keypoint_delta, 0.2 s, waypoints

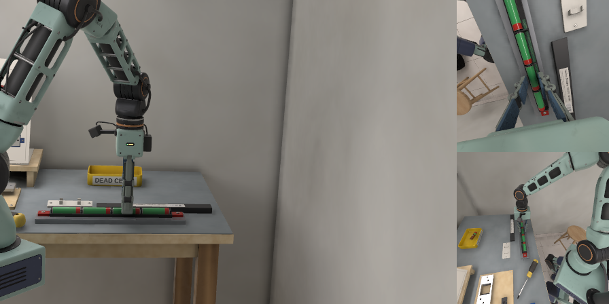R -208 521 1734, 0 100 0, -16 0 99, 28. Base. Camera 566, 1 22 98, 100 -6 0

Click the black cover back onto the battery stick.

R503486505 B500500500
